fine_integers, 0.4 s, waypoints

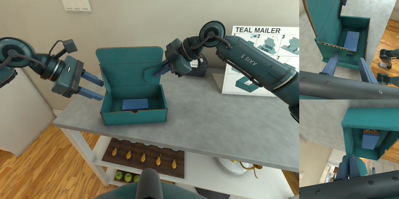R 538 -27 158, 23 69 -69, -91 -10 -40, 6. L 458 166 139, 25 -65 -72, -96 -12 -24, 50. Base. Head 0 42. Camera 113 0 406, 74 0 -67, 0 -100 0
53775,-2750,15836,-18686,14344,3312,555,45776,16625,13862,19037,-18513,9799,5009,0,0,0,-16,7329

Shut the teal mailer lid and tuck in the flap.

51387,-2909,14553,-18079,12099,759,0,44141,16535,11614,18998,-18539,9815,5010,-12,3,-1,-37,7317
